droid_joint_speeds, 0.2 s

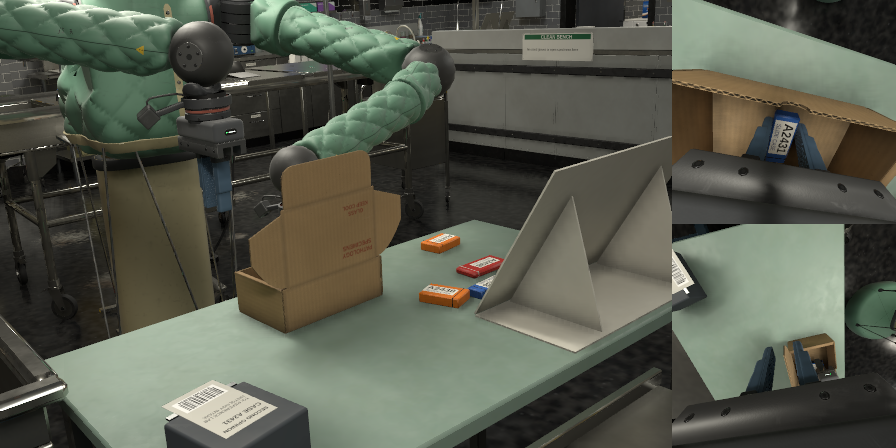R joints 97 26 -105 79 99 -80 -53, 915 -78 243, -1 0 -100, -97 -26 1, 26. L joints 74 34 -94 95 74 -78 79, 781 97 29, 0 0 -100, -27 96 0, 32. Torso joints 764. Base. Camera 1934 -335 504, -88 38 -28, 41 91 -6

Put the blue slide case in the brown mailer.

[0.00, 0.00, 0.00, 0.00, 0.00, 0.00, 0.00, 0.76, -0.03, -0.01, -0.01, -0.02, -0.02, 0.02, -0.01, 0.74, -0.001, 0.000, 0.000, 0.00]
